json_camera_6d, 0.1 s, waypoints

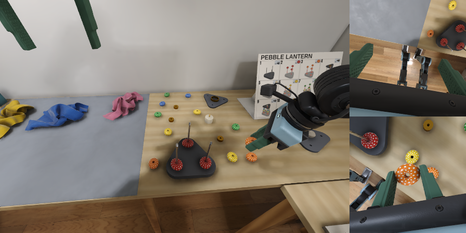R 230 73 390, -28 56 78, 62 -52 59, 39. L -209 -137 244, 0 76 65, 100 -4 5, 110. Base. Head -4 41. Camera 442, 0 -76 -65
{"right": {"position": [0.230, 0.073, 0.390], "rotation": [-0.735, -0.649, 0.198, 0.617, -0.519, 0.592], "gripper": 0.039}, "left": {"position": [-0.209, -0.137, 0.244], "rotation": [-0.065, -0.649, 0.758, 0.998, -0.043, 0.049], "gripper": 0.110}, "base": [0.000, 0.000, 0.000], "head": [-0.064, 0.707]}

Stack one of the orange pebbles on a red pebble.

{"right": {"position": [0.204, 0.069, 0.378], "rotation": [-0.764, -0.625, 0.162, 0.571, -0.536, 0.622], "gripper": 0.001}, "left": {"position": [-0.209, -0.137, 0.244], "rotation": [-0.065, -0.648, 0.759, 0.998, -0.043, 0.049], "gripper": 0.110}, "base": [-0.001, 0.000, 0.000], "head": [-0.064, 0.707]}
